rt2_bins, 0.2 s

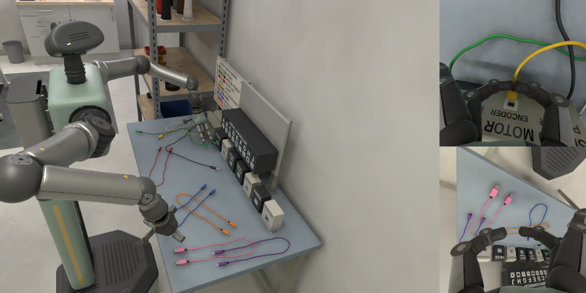R 264 -448 157, 28 26 -93, -52 85 8, 18, tips 0 -19 129, 23 100 131, 0 17 130, -23 100 131. L 642 268 34, 17 -13 -98, 0 99 -14, 0, tips 0 11 128, 23 -102 129, 0 -6 130, -23 -100 132. Base. Camera 99 -1102 1020, 36 73 -59, 92 -39 8

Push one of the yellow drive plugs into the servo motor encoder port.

0 128 128 128 128 128 128 218 128 128 128 128 128 128 128 128 128 128 128 128 131 128 128 128 129 128 255 128 128 128 128 128 128 128 128 128 128 128 128 128 128 128
